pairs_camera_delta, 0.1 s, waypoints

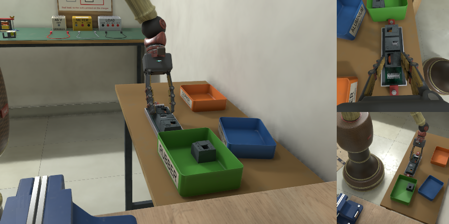R -22 -15 1048, 10 98 -15, -97 6 -25, 52. Camera 451, 4 -92 -40

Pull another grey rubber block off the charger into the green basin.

position x=-1 y=+0 z=-1 rotation rx=-0.4 ry=+0.1 rz=-0.2 grip=-39
